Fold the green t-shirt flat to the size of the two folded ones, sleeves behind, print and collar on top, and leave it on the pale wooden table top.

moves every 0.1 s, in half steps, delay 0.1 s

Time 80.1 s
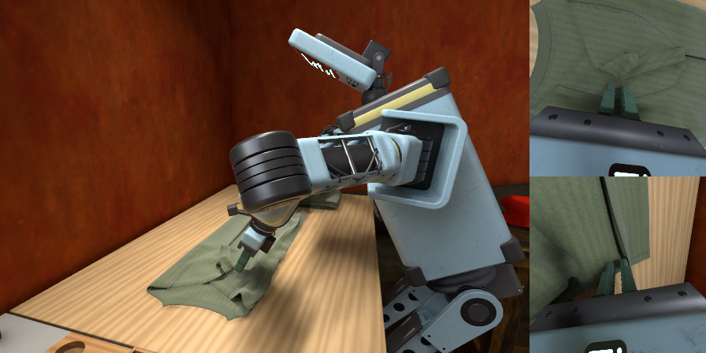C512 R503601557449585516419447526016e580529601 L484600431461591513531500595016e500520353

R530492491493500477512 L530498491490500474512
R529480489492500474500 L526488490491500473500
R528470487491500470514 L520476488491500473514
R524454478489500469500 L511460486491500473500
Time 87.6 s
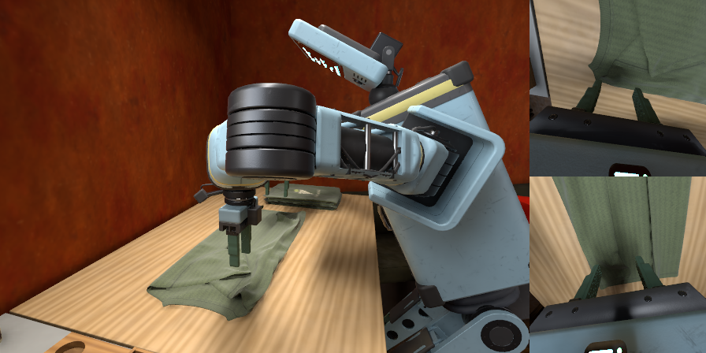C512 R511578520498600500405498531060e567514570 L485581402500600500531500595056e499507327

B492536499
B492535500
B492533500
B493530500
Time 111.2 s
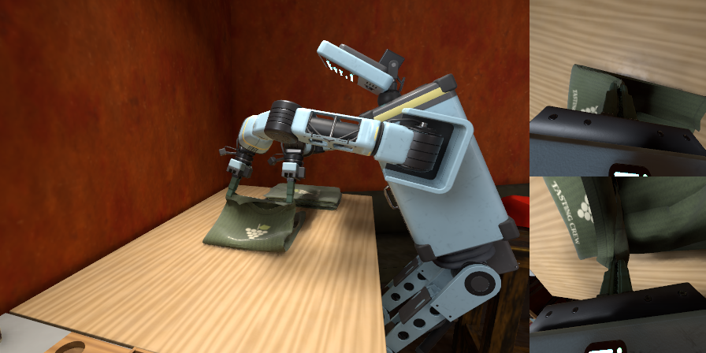C512 R521578501490595471530531590004e555536588 L468577521465591480530531590006e513508461

hold
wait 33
R501502506 L502502504
R504504511 L503504510
R508504516 L505506516502500501500
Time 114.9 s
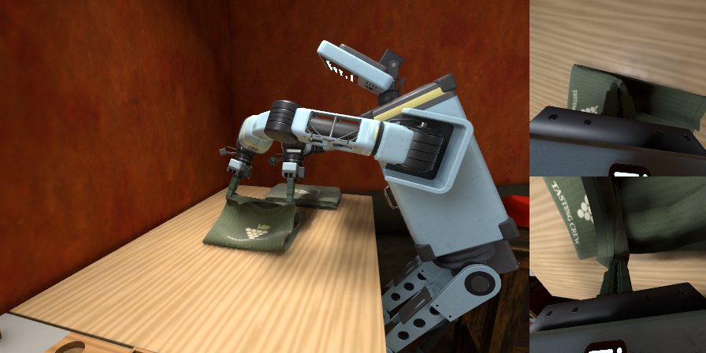C512 R521579502490595471530531590004e555536589 L468578521465591480530531590006e513509462

R508506519 L508506519
R507508523 L507506521502502504500
R509508525 L507508523502502504500
R511508529497500500500 L508510526
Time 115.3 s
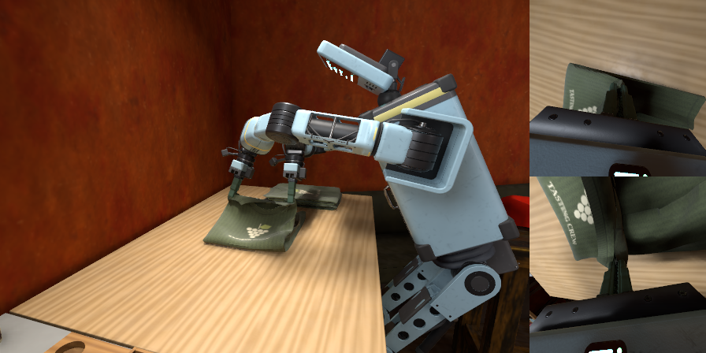C512 R523580506490595471530531590004e558538593 L469579525463591482530530590006e514510465

R511510531 L509510527502500504500
R511514534 L511512529504502505500
R511514531 L511514531
R513514533 L509516530503500502500
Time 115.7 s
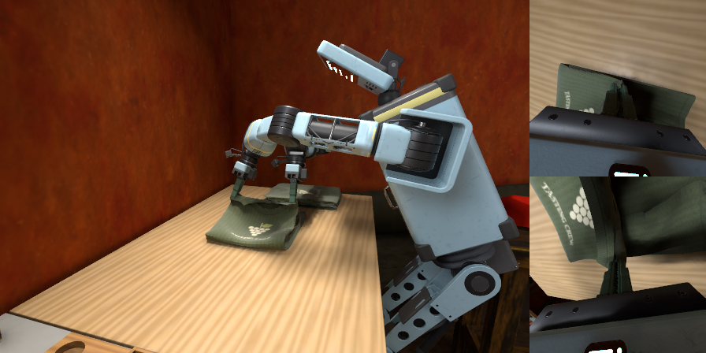C512 R525583513490595469530532590004e563540600 L472582531461590484530529591006e516513470

R511516534 L509518530503500502500
R511518534497500500500 L509518530502502504500
R513520533 L509518530502502504500e514512524
R512520530e526502528 L509520527504502505500e512510524
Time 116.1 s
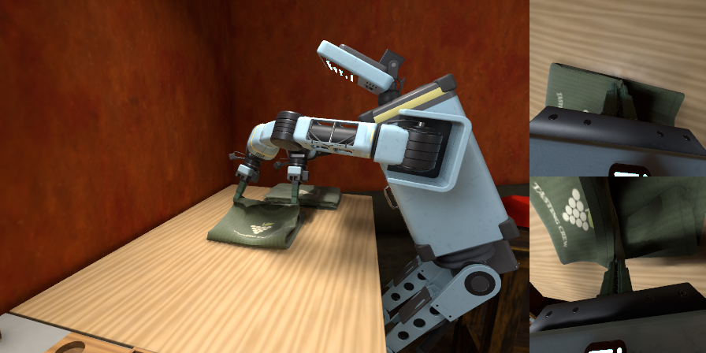C512 R528586520489594469530533589004e569542606 L474585538459590486530528591006e519516475

R512520530 L509522527e514516521
R509520527 L508522526503502502500e513518523
R509522527 L507522523503502502500
R509520525499498502500 L507518523502500504500
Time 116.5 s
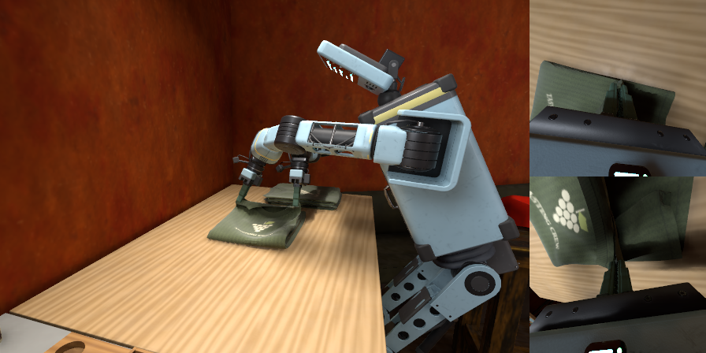C512 R530591527490594468530533589004e574543611 L475590544457589488530527591006e521519480

R510518523 L507518521502500504500
R508516522 L506516518
R506514518498500499500 L503514515503502502500
R505512514 L503512512
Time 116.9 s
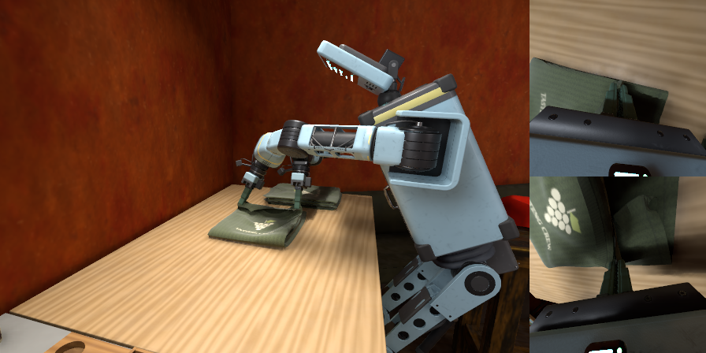C512 R532594532489594468529534589004e578545615 L477594548455589489530526592006e524523483

R504510511 L503510510
hold
L500502503
hold
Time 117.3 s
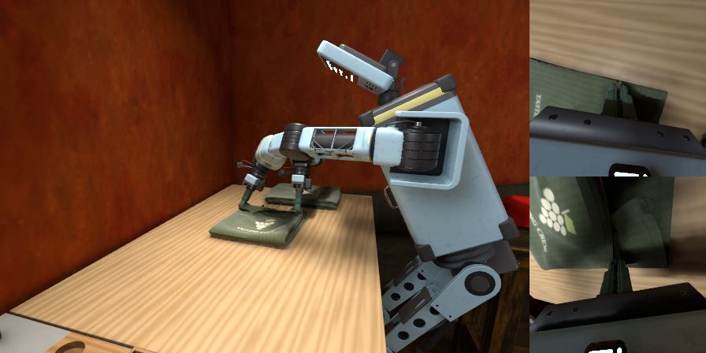C512 R533596533489594467529534589004e580545616 L477595549454588490530526592006e525524485

hold
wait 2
R502502504496500502500 L500502503503500502500
R502506507492500504500 L502506507505500504500
R502506507490500503500 L502506507505502504500
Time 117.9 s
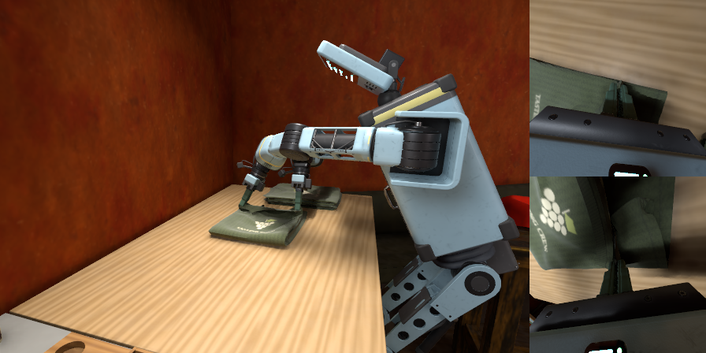C512 R533596534489593466529536589004e582546617 L477596550453588492530525592006e525524484

R501504506493500502511 L502506507506502502510
R500504503496500502500 L500502503504500501509
hold
L500500500
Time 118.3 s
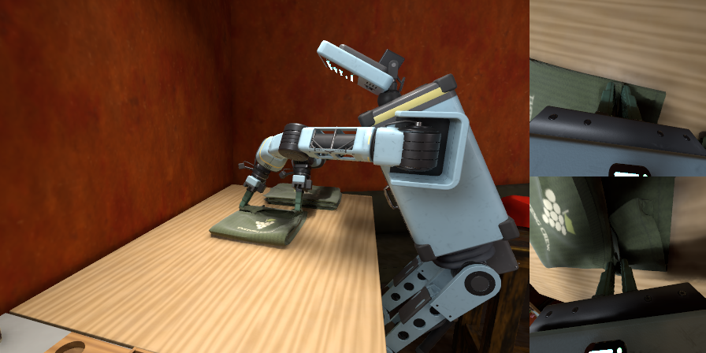C512 R533597535487591462528540587015e584547618 L478597551452588494530522593015e524524484

R500500503 L499500502
R504502511497500500500 L503502510504500501500
R507504521 L507504521509502502500
R509504525497500500500 L510506526512502501500
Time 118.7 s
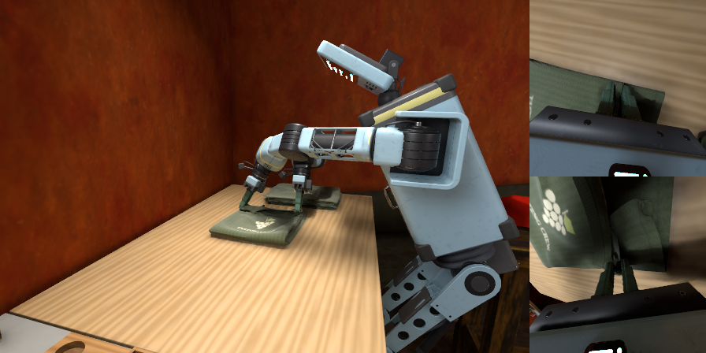C512 R533598536487591461528542586015e587547620 L478597552452588496530520593015e524525484

R509504525 L510506526513500500500
R509506527500500500500 L509504527516500499500
R508504529504500498500 L508502529516500499500e503496502
R509504527507500498500 L509502527516500499500
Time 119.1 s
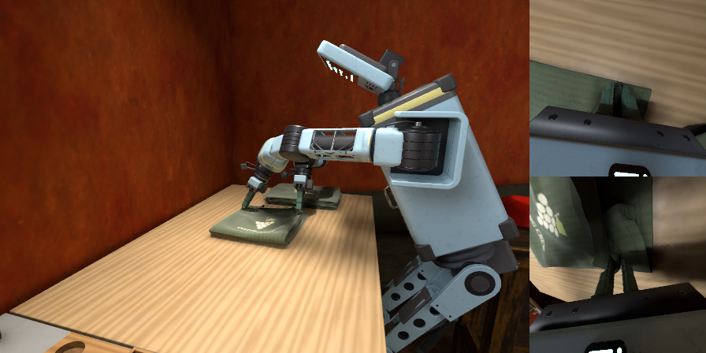C512 R535599542487591460528542586015e592546623 L480598558452587506531511594015e525525484

R509502527510500497500 L509502527518500499500
R511502529511500496500 L509502527520500498500
R509502530512500497500 L508500529519500495500
R509502530514500495500 L509500530518502494500
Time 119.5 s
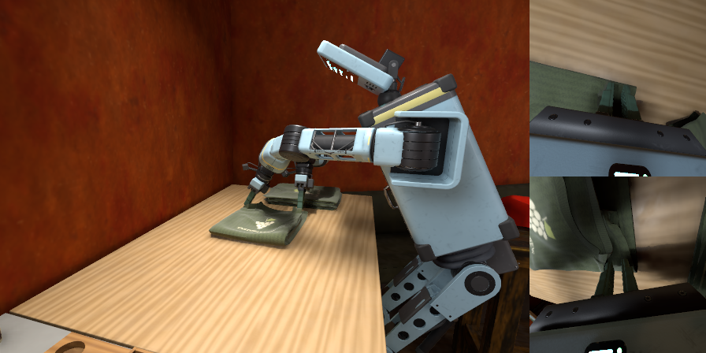C512 R537599548489594467529535589015e593544625 L482598564453586517531498595015e524526484

R508500529514500495507e498482503 L509498527518502494507
R508494526514500495500 L509492525518500494500
R507484521514500495519 L507484521518500494515
R504468511514500495500 L507468508513500493500
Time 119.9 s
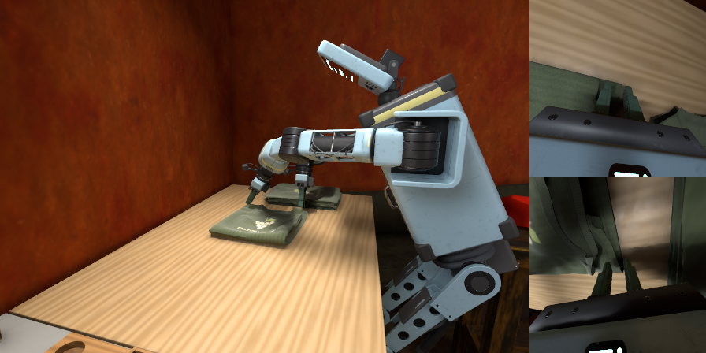C512 R539598554492597476530525592029e593541625 L484597570457586529531484594029e523526482

R499454502514500495515 L504450488507502491514
R495448491514500495500 L505436464500502487500e470450454
R491446485514500495510 L504430440492504484510e467442441
R491450483514500495500 L503432418486504482500e467446431
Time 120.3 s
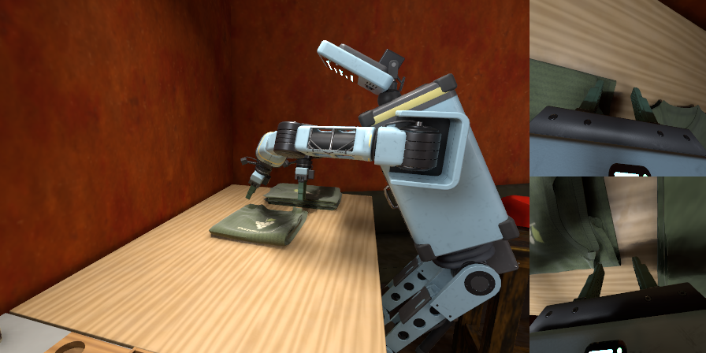C512 R539588554495599486531515594057e586535622 L485586566464588532530478593057e517517472

R489456481512500494506 L501438404481504482510e472452432
R488464480512500494500 L501446397478504483500e477458429
R491472483511500496500 L502454393478504480500e481464427
R491476485507500498500 L503460388478504480500e484466429
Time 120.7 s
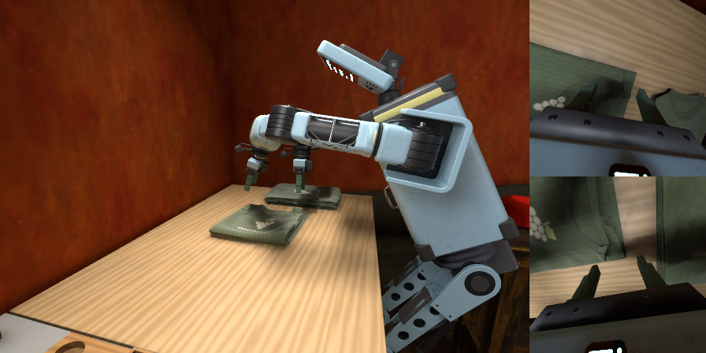C512 R536580550498600495531505595066e576530617 L486573545476595521531487594070e512508457

R493480487504500498500 L504464391479502481500
R496486489504500498500 L504476391478500483500
R495486491506500499500 L500478396479500484500
R496492495 L499486403484502485500
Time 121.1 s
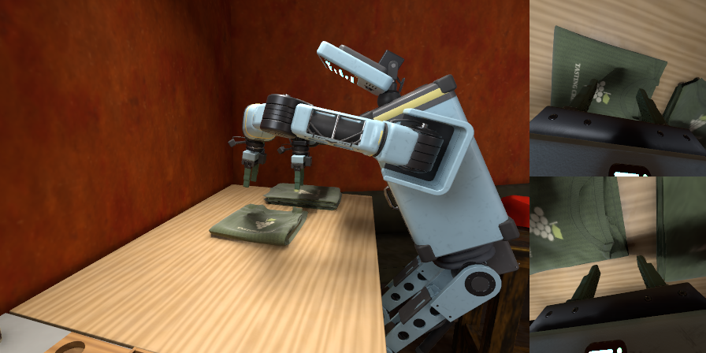C512 R535575547500600499532501595066e572528613 L486566522489599507531497595070e509503442

R498494496 L498490418490502487500e498492440
R498494496 L500494439494500488500e499494459
L499496459496500489500e500498474
L499500479
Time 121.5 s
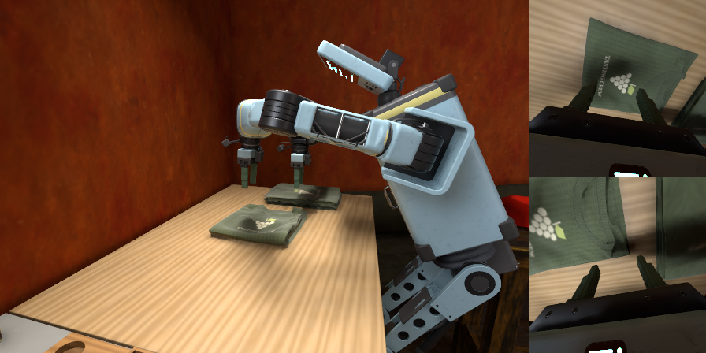C512 R534574546500600500532500595066e571527612 L486564507498600501531499595070e509502432

hold
L500500500
hold
R500500500500500500488 L501500498498500499487
R498504499 L505504494
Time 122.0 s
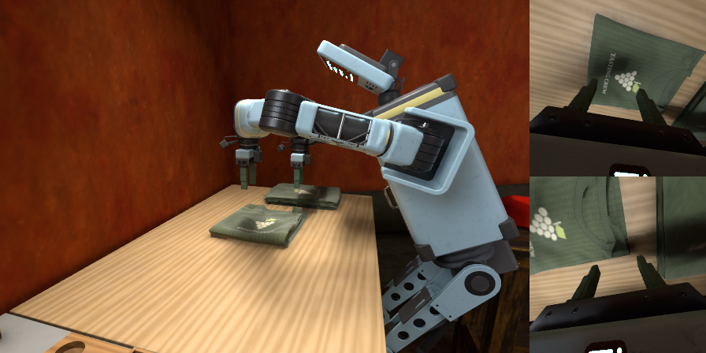C512 R534574546500600500532500595065e571527613 L486564505500600500532500595070e509502431

R500508497500500500490 L511508486500500500485
R499512494 L520512478
R499516494500498500491 L527516468500498500490
R498522493 L535522461
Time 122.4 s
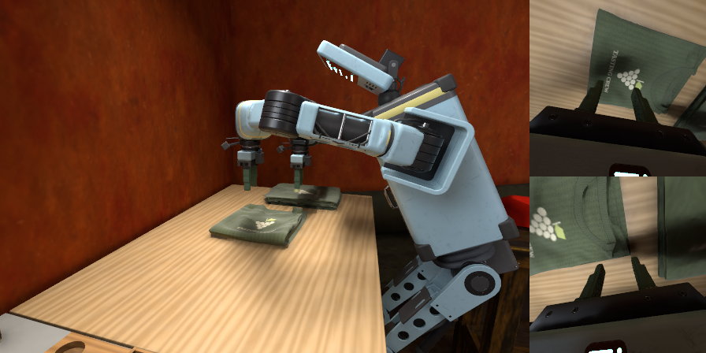C512 R534576546500600500531500595041e571529612 L489566501500600500531500595044e509503426

R496526492500500500490 L539528457500500500489
R496530492 L541532454
R496532492500500500490 L542536452500500500488e508504451
R496534492 L544540453
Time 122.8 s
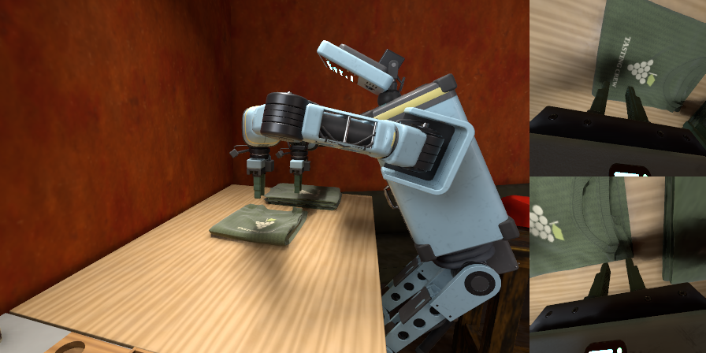C512 R534582544500600500531500595022e570532610 L498572492500600500531500595023e511505415

R498536493 L540544458
R498540493 L535550464
R496538495e498514496 L530554468
R496538495e500514497 L525556474
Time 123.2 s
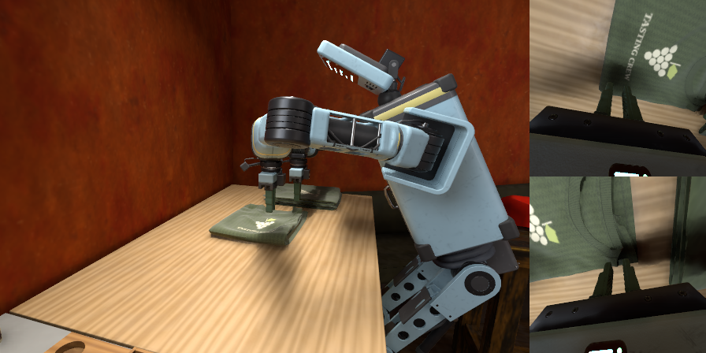C512 R533590542500600500531500595019e569536609 L506582483500600500531500595018e512509408

R498536496e499516494 L523556480
R500536497 L518556486
R498532499 L514552488
R498528499 L512546491
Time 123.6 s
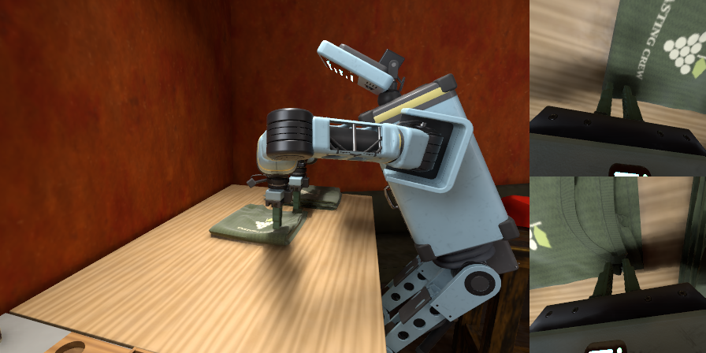C512 R533598542500600500531500595019e570540608 L511594479500600500531500595018e511515406

R500524497 L511538493
R500518497 L506528495
R500510500 L504520495e499504504
R499504502
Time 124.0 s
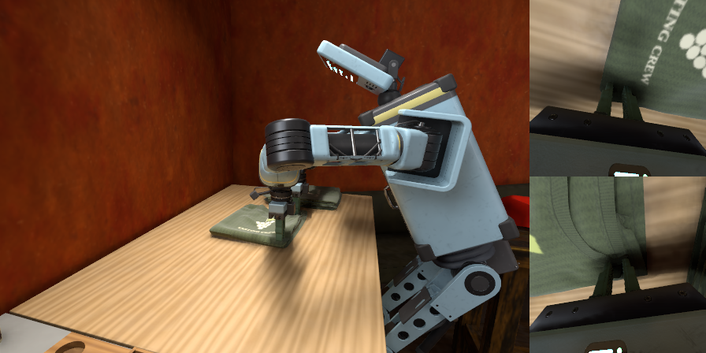C512 R532602541500600500531500595019e570542608 L512601478500600500531500595018e511518406

R499502502
hold
L500502500
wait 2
R500492500 L500492500
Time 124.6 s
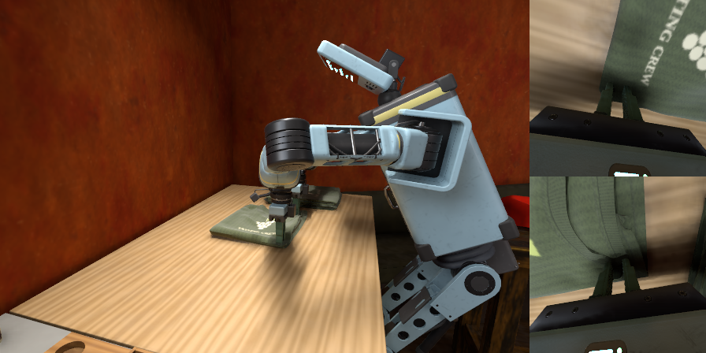C512 R532603541500600500531500595019e570542608 L512602478500600500531500595018e511518407

R500480500 L500482500
R500466500 L501468498
R502454501500500500512 L500454497500500500512
R505442506 L498440493
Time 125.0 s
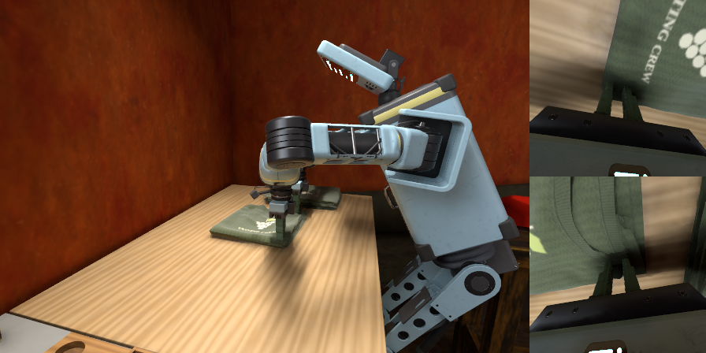C512 R532597542500600500531500595020e569539608 L513597478500600500531500595018e512515405

R509434515500500500523e506460518 L498432486500500500526
R514428524 L498426473
R520424533500500500526 L495424461500500500526
R527424544 L494424449e536466444
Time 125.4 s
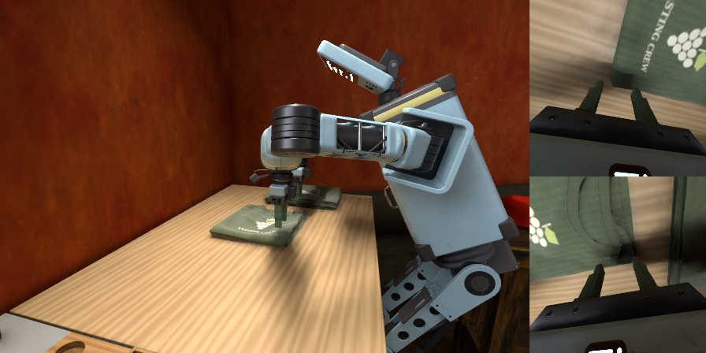C512 R535583545499600500531500595057e572530613 L512582473500600500531500595057e516508397

R532426550500500497526 L494428442498500499526e540470440
R535434555 L494434437e542482439
R537444559500500500526 L493444431498500499526e546496434
R537450559 L491450430e548500438
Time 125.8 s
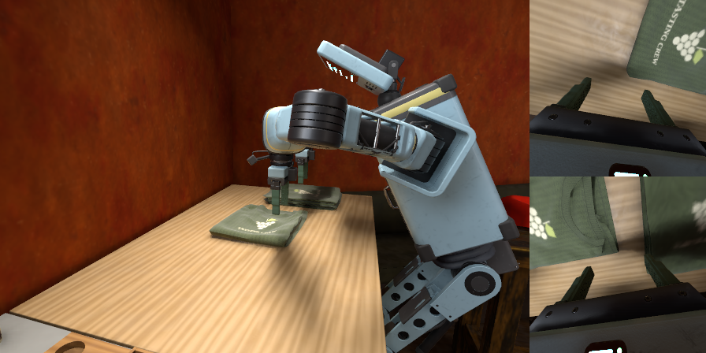C512 R542568556500600500531500595097e583523622 L511567460500600500531500595097e526504383

R537464559501500498500 L491462430e546508444
R534472554 L491472437
R527480547 L492480448
R520488536 L494488462
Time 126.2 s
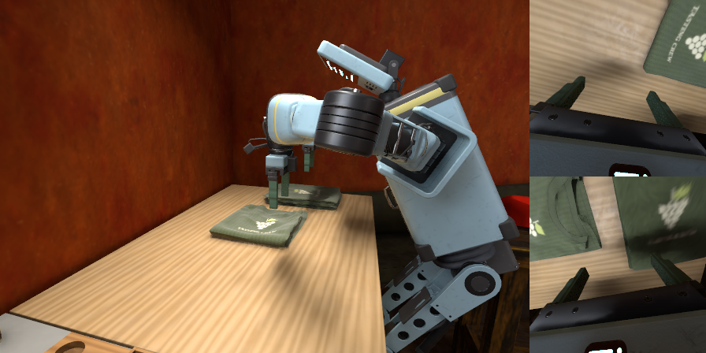C512 R549560569499600500531500595110e596520629 L509560446500600500531500595110e535507372

R513492525 L495492474
L497498485
R502500504 L499500494500500500500
hold
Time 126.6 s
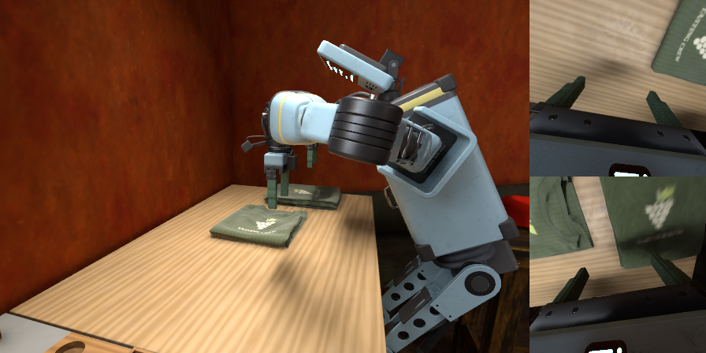C512 R552558573500600500531500595110e599520631 L508558441500600500531500595110e537508370

hold
hold
hold
hold
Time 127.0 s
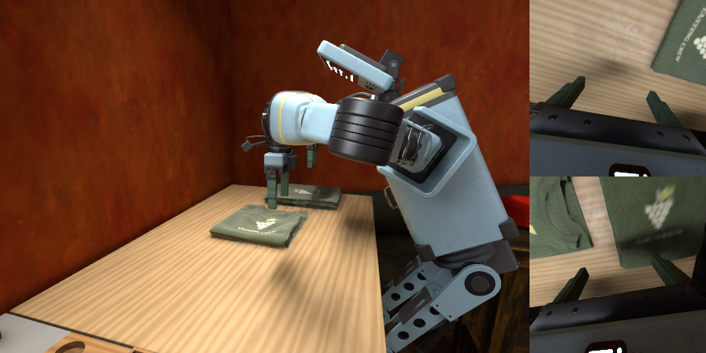C512 R552559573500600500531500595110e599520631 L509558441500600500531500595110e537508370

hold
hold
hold
hold
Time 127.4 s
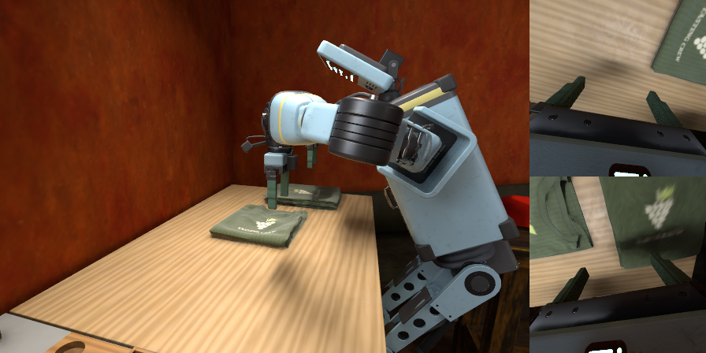C512 R552559573500600500531500595110e599520631 L509558441500600500531500595110e537508370

done
